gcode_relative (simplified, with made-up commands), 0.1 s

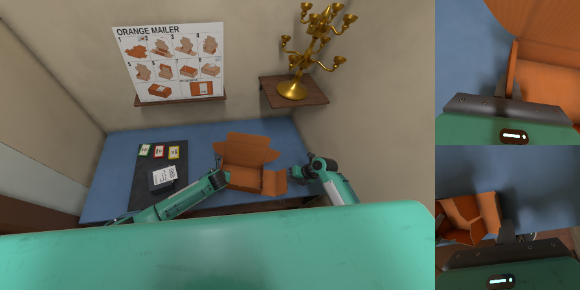R 408 -385 921, 11 37 -92, -23 -89 -38, 0. L 499 -55 889, 56 -15 -82, -26 -97 0, 9. Base. Head -5 56. Camera 123 -8 1703, 56 -5 -83, -8 -100 0

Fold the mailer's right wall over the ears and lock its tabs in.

T1 G91 G1 X0.4 Y5.0 Z3.0
T2 G91 G1 X0.0 Y0.0 Z0.0 A0.0 B0.0 C0.0 S0.0
